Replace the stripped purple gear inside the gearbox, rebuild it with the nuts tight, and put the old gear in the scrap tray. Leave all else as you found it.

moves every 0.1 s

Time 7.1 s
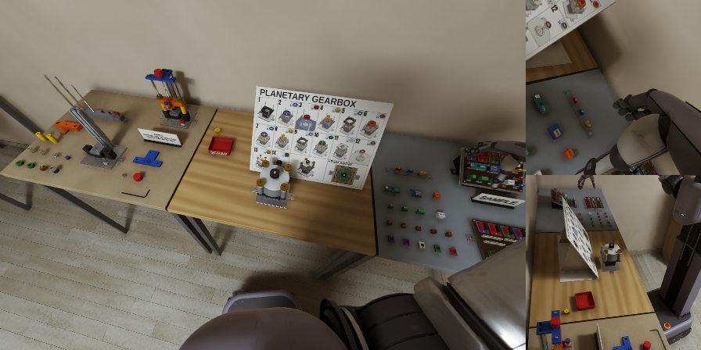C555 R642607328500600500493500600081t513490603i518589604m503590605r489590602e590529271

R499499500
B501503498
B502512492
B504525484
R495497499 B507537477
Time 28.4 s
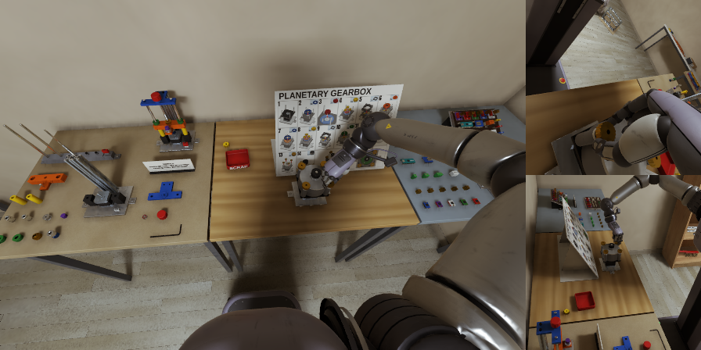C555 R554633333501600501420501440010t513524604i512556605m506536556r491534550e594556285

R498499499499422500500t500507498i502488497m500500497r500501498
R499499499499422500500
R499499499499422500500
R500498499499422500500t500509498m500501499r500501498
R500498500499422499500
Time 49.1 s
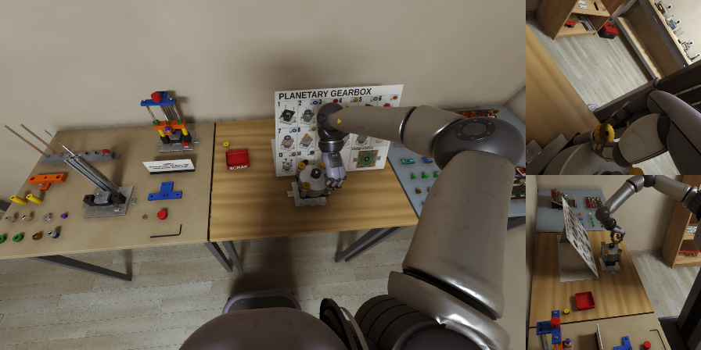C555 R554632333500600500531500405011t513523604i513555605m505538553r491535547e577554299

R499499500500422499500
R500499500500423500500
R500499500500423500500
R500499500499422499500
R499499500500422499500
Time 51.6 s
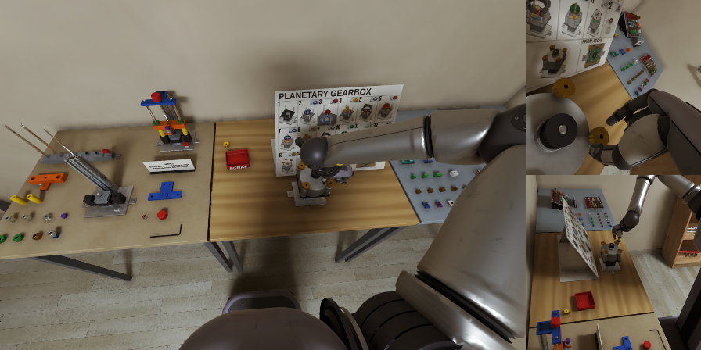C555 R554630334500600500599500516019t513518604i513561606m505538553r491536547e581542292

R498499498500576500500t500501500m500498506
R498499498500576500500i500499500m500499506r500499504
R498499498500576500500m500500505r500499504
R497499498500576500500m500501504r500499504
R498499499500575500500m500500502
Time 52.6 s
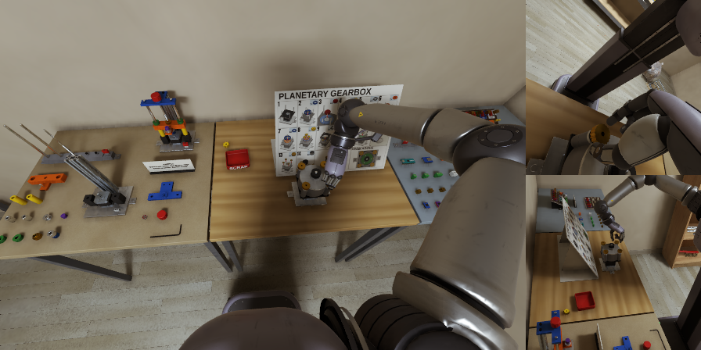C555 R554630333501600501455501411017t513519604i513560606m506536563r491534555e583554295

R499499499500576501500
R499500499500576501500
R499502499500576501500
R499504499500576500500
R498505499500572501500e530504451
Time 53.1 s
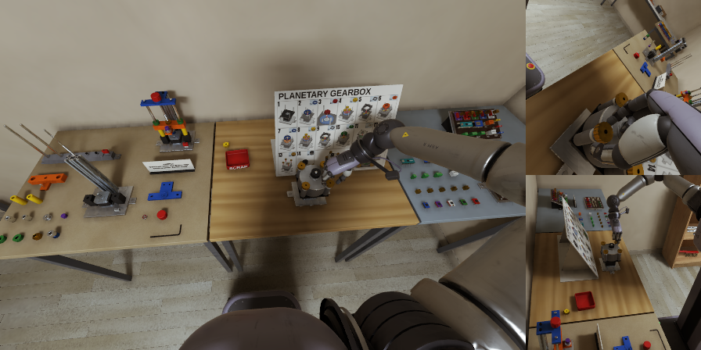C555 R554631333502600500401502489017t513519604i513560606m506536563r491534555e599554277

R496503500501551502500e519504466
R496501500501528502500e510504481
hold
hold
hold
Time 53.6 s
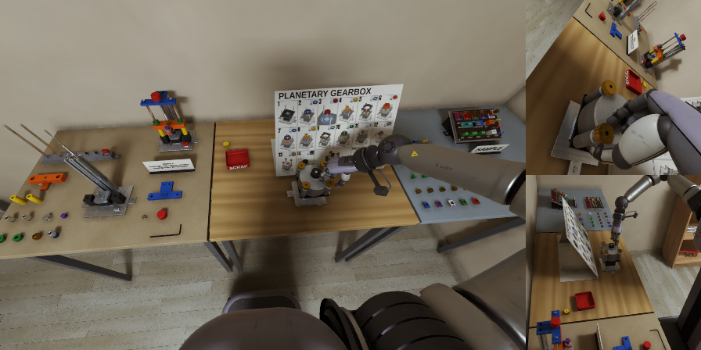C555 R553632333500600500406500533017t513519604i513560606m506536563r491534555e604555269

hold
Rt500505500i500493500
hold
R499499500i500493499
Rt500501500
Rt500505499i501492498m500500499r500500499
Rt501509498i502489497m500500497r500500497
R500499500500487500500t501510497i502489497
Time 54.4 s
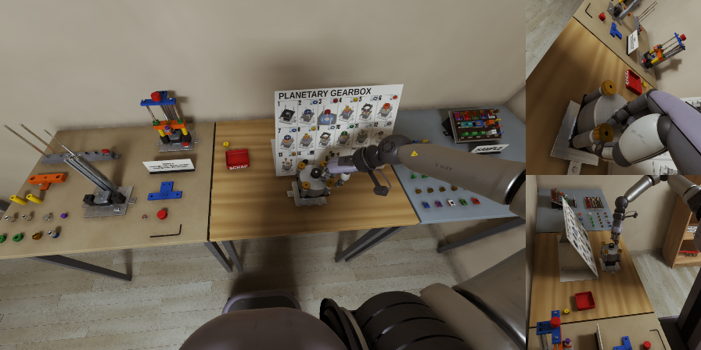C555 R553632333500600500406500533011t513522605i513555606m506536562r491534554e604555269

R501500500500463499500t501511497i502488497m500500497
R500500500500441500500t500510498m500500497r500500498
R499499500499428500500t499508498r500500498
R499499499499423501500m500500497r500500498
R499499499499422501500
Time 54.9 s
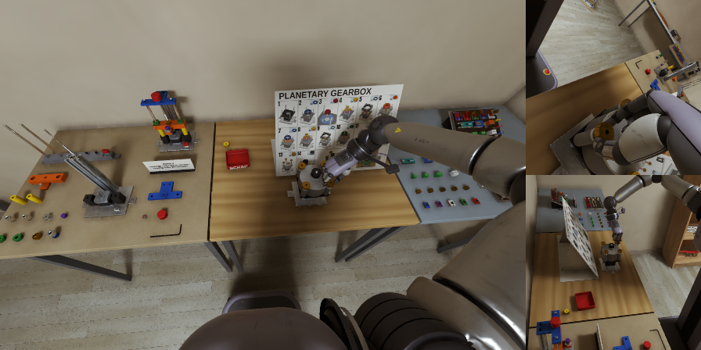C555 R554632333502600501409502459010t514524604i513557606m506537557r491534551e595555283

R499499499499422501500m500500497r500501498
R499499499499422500500
R499499499499422500500
R499499500499422499500t499505499i501490498m500501498r500501498
R499499500499422499500t499503499i501493498m500501500r500501499
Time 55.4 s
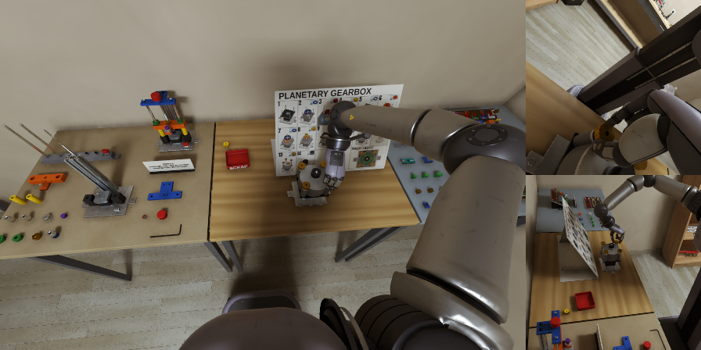C555 R554632333500600501498501400011t513522604i513555606m506537554r491535549e579555298

R499499500500422499500m500500501r500501500
R499499500500423500500t499505499r500500502
R499499500500423500500t500506499m500500502
R499499500499422499500t500507499i501492498m500500501r500500501
R499499500500422499500t500508498i501491498r500500499
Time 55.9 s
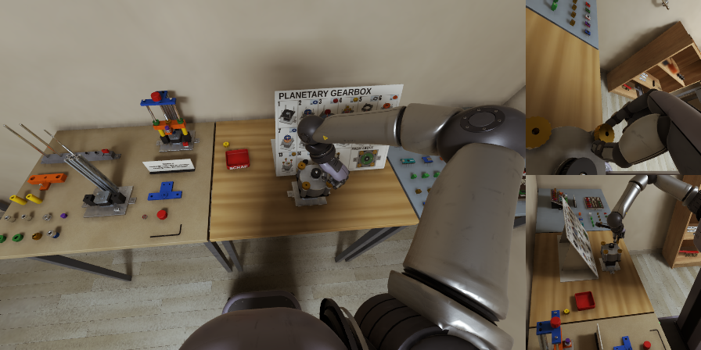C555 R554632333500600501583501445012t513522604i513555605m506537555r491535550e575548298

R499499500500422499500t500509498i501490498m500500499
R499499500500423500500t501510497i502489497m500501498r500501498
R499499500500423499500t501511497
R499499499500422499500t500511498m500501498
R498499499500422499500r500500499
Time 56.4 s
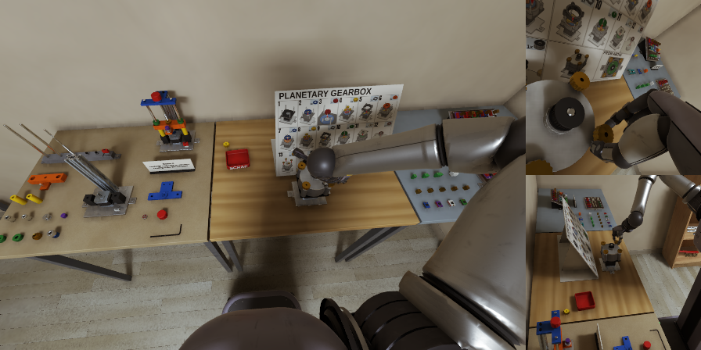C555 R554632334500600500586500551012t513521604i513553605m506538554r491536548e586542288

R498499499500422500500e545505447
R498499499500435500500
R498499499501459500500
hold
hold
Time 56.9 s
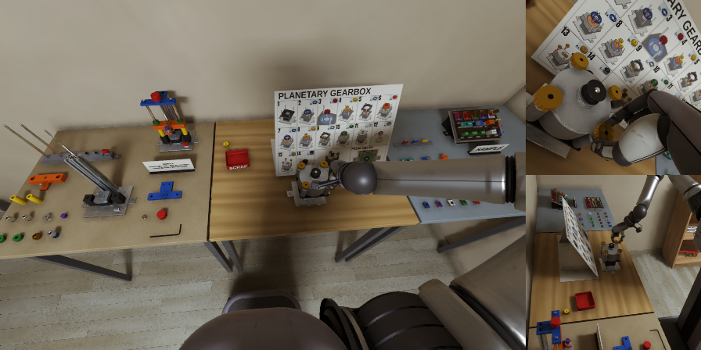C555 R553632333500600500512500599011t513522605i513555606m506538553r491536547e598543273

hold
hold
R500499500500506500500t500508498i501491498
R500499500500515500500t500503499i500497499e497502508
R500497500500533499500t500499500i500501500
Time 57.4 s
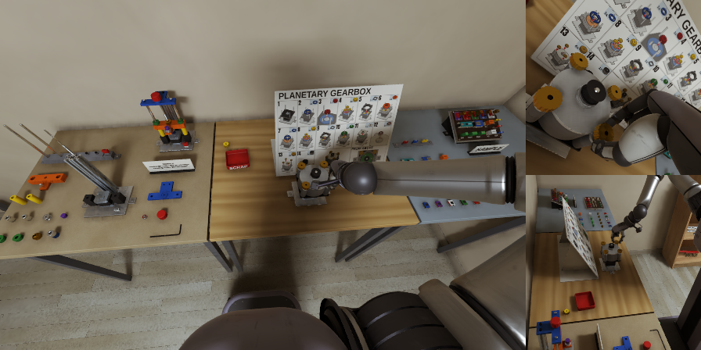C555 R553632334500600500515500599012t513522605i513555606m506538553r491536547e598543273

R500495500500550500500t500498500i500502500
R499493500500562500500t500497500i500503500
R498493500500568500500t500497500i500504500
R498495499500570499500
R498497498500570499500m500500501r500500501
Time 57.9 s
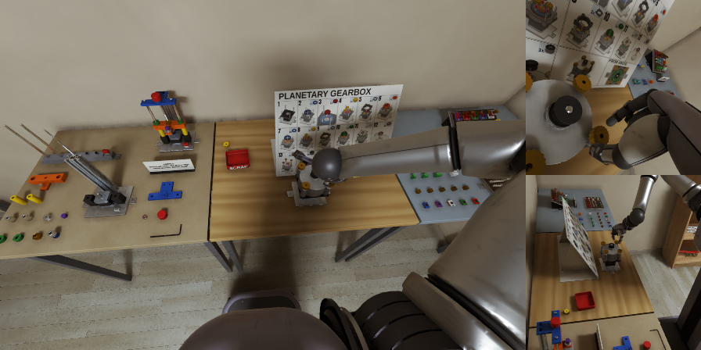C555 R554630334499600500585501553018t513518605i513560606m506538553r491536547e585541288

R498498498500570499500t501500500m500499504r500499504e471511528
R498499498500570500500t500501500m500498506r500498505
R498500498500570500500m500499506r500498506
R498500498500570500500m499500505
R498499499500570500500m499500504r500500503
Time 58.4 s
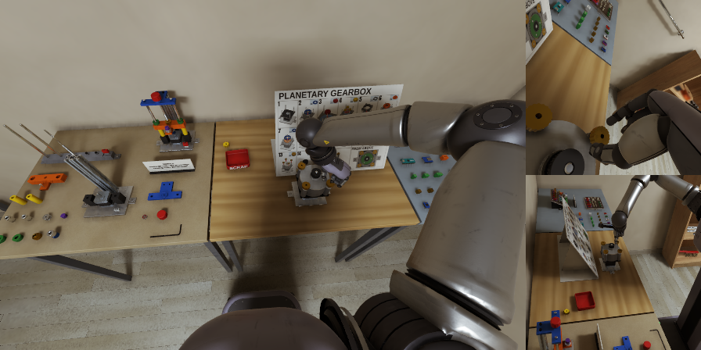C555 R554630333500600500590500455017t513518605i513560606m506537559r491534553e575546298

R498499499500570500500r500500502
R498499499500569500500
R498499499500569500500
R499501499500570500500
R499502499500570500500
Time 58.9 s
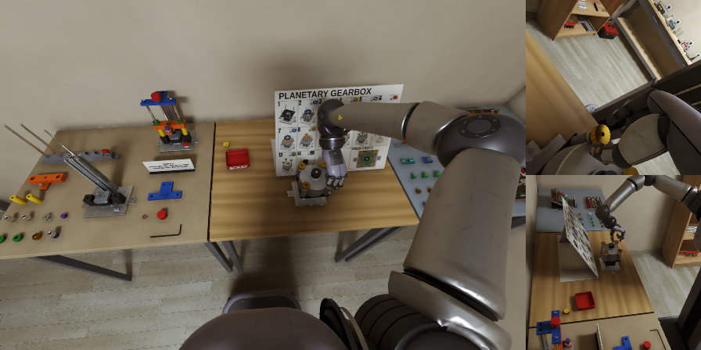C555 R554630333500600501510501401017t513519605i513561606m505536562r491534555e578553298

R499505499500570500500
R499505499500566500500
R499503499500548500500
hold
hold
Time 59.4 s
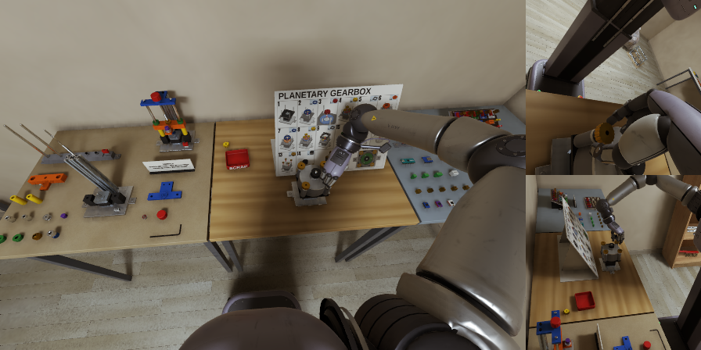C555 R553632333501600500435501424017t513519605i513561606m505536562r491534555e587555291

hold
hold
R500500499500500501500
hold
hold
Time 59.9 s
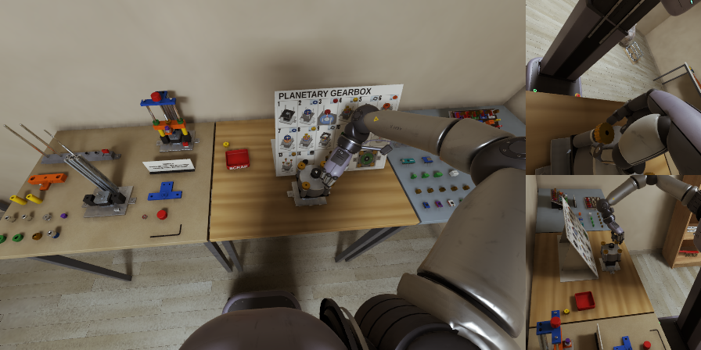C555 R553632333500600500433500425017t513519605i513561606m505536562r491534555e588555291

R499499500
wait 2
R499499499t500506500i500494500
hold
Rt500506500i500494500
Rt500501499i500497499
Rt500505498i500493498m500500499r500500499
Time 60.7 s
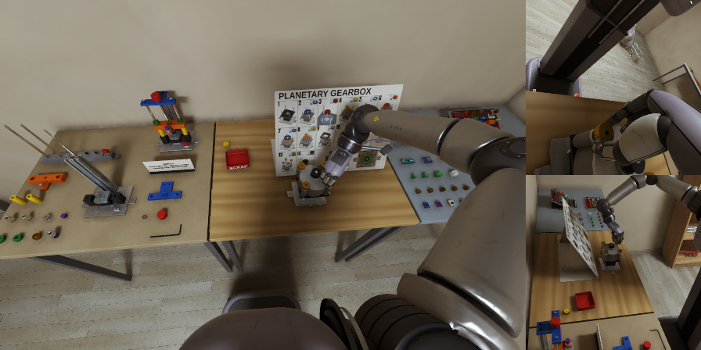C555 R553632333500600500433500425012t513522605i513557606m505536562r491534555e588555291

Rt500507498i501492498m500500497r500500497
R499499499500495499500
R499499499500486499500m500500497
R499499499500471499500m500500497r500500498
R499499500500454500500r500500498
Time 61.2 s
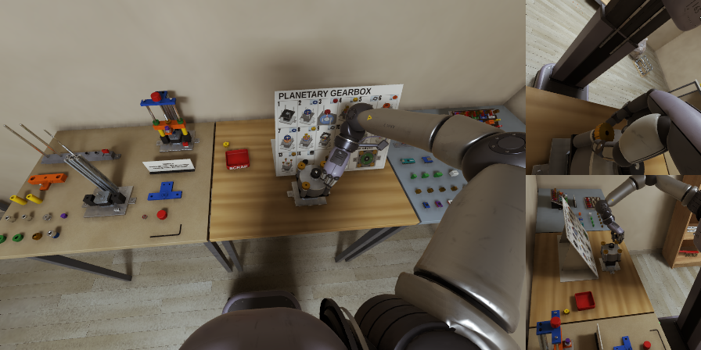C555 R553632333500600500450500413011t513523604i513556606m505536558r491534552e586555293

R499499499500442500500t500504499i500495499m500500498
R499499499500436500500m500501499r500501499
R499499499499434499500
R499499499499433499500i501495499
R499499500499432499500
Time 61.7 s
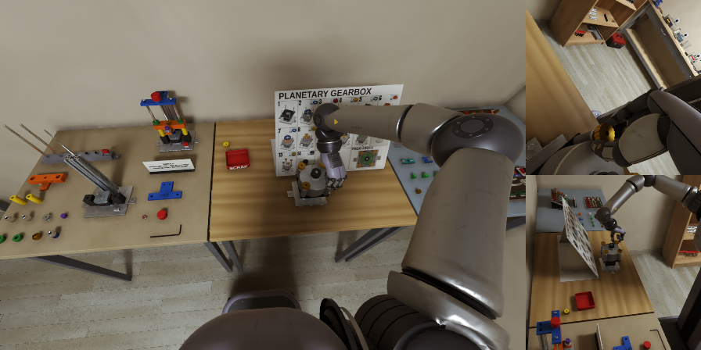C555 R554632333500600500539500408012t513522604i512556606m505537556r491535550e576553299

R499499500500433500500
R499499500500437500500
R499499499500445500500
R499499499500452500500
R499499499500456500500
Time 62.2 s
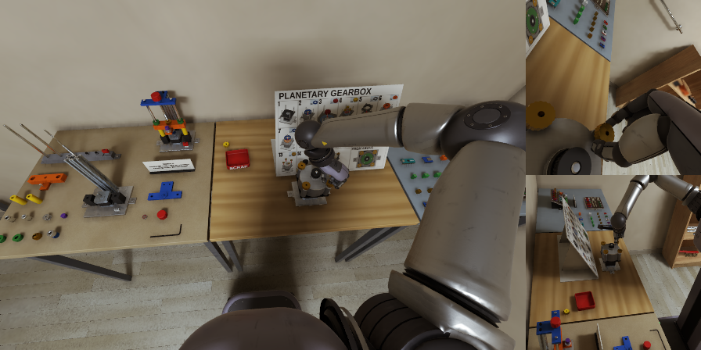C555 R554632333500600500594500467012t513522604i513556606m505537556r491535550e575547298

R499499499500458500500
R499499499500458499500
R499499499500458499500
R499499500500458499500e518494485
R499499500500458500500
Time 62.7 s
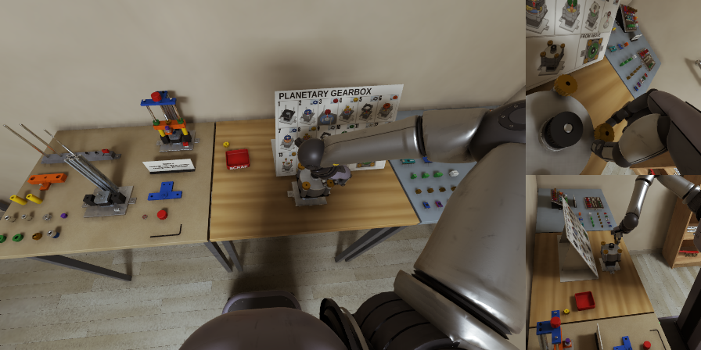C555 R554632333501600500596499528012t513522604i513556606m505537556r491535550e579543294

R499499499500458500500
R499499499500458500500
R499499499500458500500t499506499i501494499m500500501
R499499499500458500500t499507499
R499499499500458500500i501493498m500500499r500500499
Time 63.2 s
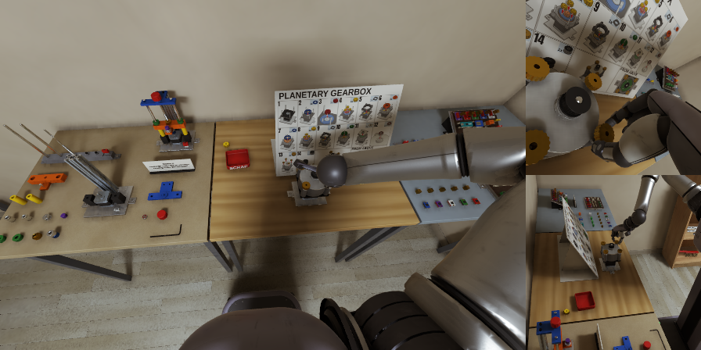C555 R554632333500600500563500578012t512522605i513555606m505537557r491535550e589541285

R499497499500466500500
R499495499500479500500
R499492499
R499488500500497500500
R498488500t501506499i500495499
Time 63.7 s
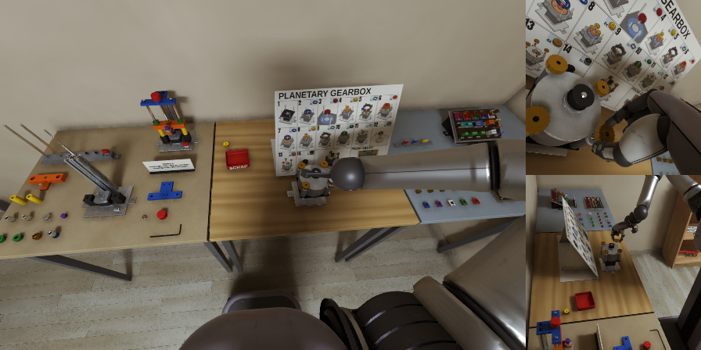C555 R553629333500600500542500591012t511522605i513555605m505537555r491535549e594541277

Rt501505499i500496499
R499495499m500500501r500500501
hold
hold
hold
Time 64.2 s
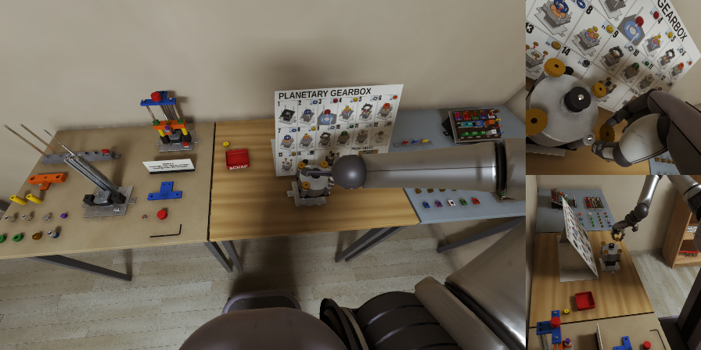C555 R553628333500600500542500591012t512522605i513556605m505537556r491535550e594540276

R512504503500510500500e501506502
R527510507500522500500e501510505
R546517512500537500500e500512509
R559521516500548499500e499516513
R568524517500555499500e496518517
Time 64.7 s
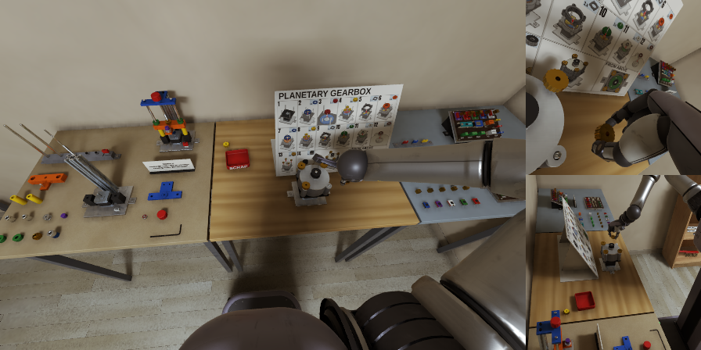C555 R569634338500600500576501565012t512522605i513556605m505537556r491535550e595544279

R572526518500558499500
R573526518501559499500
R571527517501558499500t502506499m500500501
R561530515501554499500i501494499
R550534512501548500500t502507498m501500500
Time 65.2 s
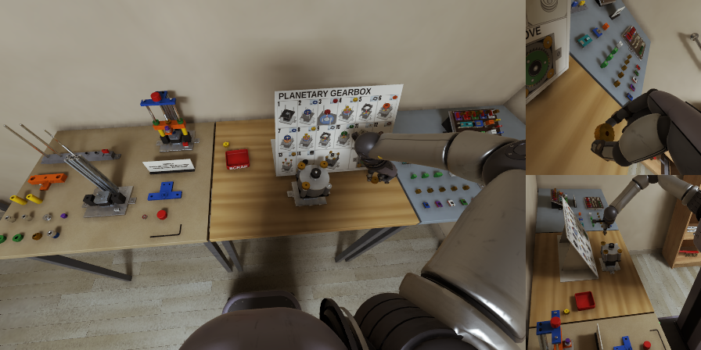C555 R598646345500600499599500488012t513522605i513556605m505537557r491535550e590554289

R533536508501538500500t501508498i501493498m500500499r500500499
R519536504501528500500
R508531501501517499500m500500499
R502523500r500501499
R500513500
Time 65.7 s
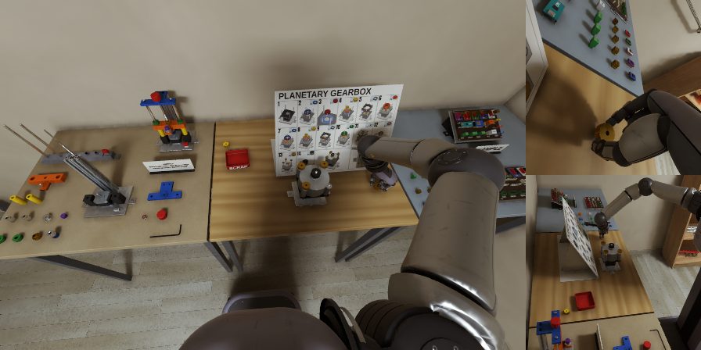C555 R605659346500600500590500457011t513523604i513556605m506537555r491535549e583568297

Rt500505499i501495499
Ri500495499m500500501r500499501
R499500499
R499499499500500500500r500499502
hold
Rt500502500i501497500r500500501
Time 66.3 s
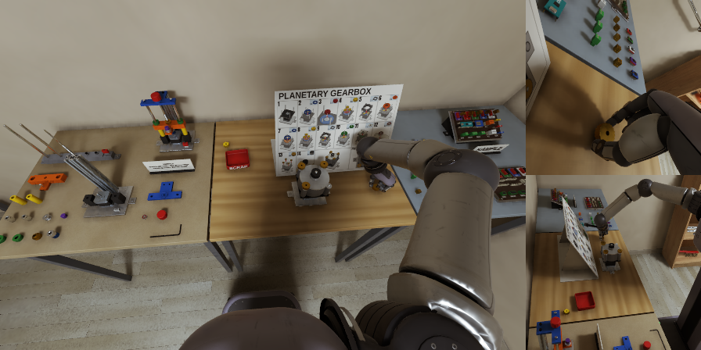C555 R605660346500600500590500457011t513523604i512556605m506537556r491535550e582569297

Rt500499500i501500500r500500499
Rt500499500i500501500
Rt500497500i499503500
Rt500496500i499504500
Rt500495500i500505500m500500501r500500501
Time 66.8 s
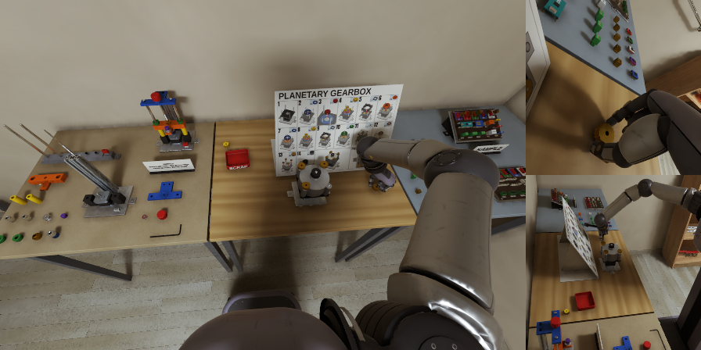C555 R605660346500600500590500457016t513520605i512559606m506537556r491535550e582569297

Rm500500502r500499503
Rm500500504r500499505
Rm500500504
Rm500500504r500500503
hold
